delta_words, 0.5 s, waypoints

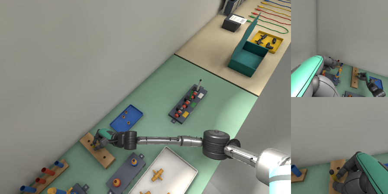R -264 761 258, -63 70 -34, -46 1 89, 0, tips 15 36 125, 16 55 126, 7 44 65, -10 41 58, -21 40 52. L -219 334 -77, 32 68 66, 95 -22 -23, 96, tips 15 12 123, 21 -106 124, 4 -106 125, -13 -107 122, -28 -104 102. Base. Camera 832, -3 82 57, 100 4 0

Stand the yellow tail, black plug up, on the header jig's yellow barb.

R right 58 up 45 away 26 cw 8t501511497i502489496m500501498r499502498l500501499 L right 0 B500500500
